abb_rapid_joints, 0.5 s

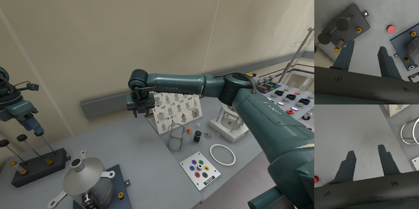R joints 92 29 -89 94 -107 86 75, 546 -107 223, 33 -5 -94, -16 -99 -1, 42. L joints 102 43 -99 70 -80 91 -11, 564 300 250, 0 -3 -100, -61 -79 2, 45. Torso joints 485. Base. Camera 113 -30 572, 78 -28 -56, -34 -94 0
T_ROB_R: MoveAbsJ [92.0,28.6,-89.4,93.5,-107.0,85.8,74.8], vmax, fine, tool0;
T_ROB_R: g_MoveTo 42.3;
T_ROB_L: MoveAbsJ [101.8,42.6,-99.4,70.1,-79.9,90.8,-10.9], vmax, fine, tool0;
T_ROB_L: g_MoveTo 44.9;
Set_torso [485.0];
Set_base [0.0,0.0,0.0];

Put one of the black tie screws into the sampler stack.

T_ROB_L: MoveAbsJ [98.3,42.4,-100.0,48.2,-82.4,91.3,-26.7], vmax, fine, tool0;
Set_base [-0.2,-0.2,0.0];
